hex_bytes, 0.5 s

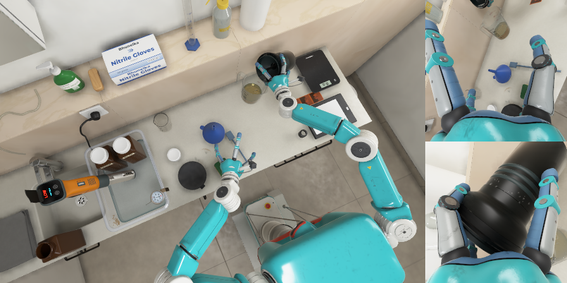R 259 913 543, -16 24 96, -38 88 -28, 114, tips 0 -61 124, 86 0 116, 0 66 123, -82 0 120. L 83 877 168, 18 53 83, 98 0 -22, 126, tips 0 73 123, 96 0 109, 0 -73 123, -96 0 108. Camera 1150, 0 97 23, 100 0 0

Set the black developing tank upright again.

9556E58AC5D8809BAA362800800800800800800800800800800800800800800800800800800000800800800800800800800800800800800800
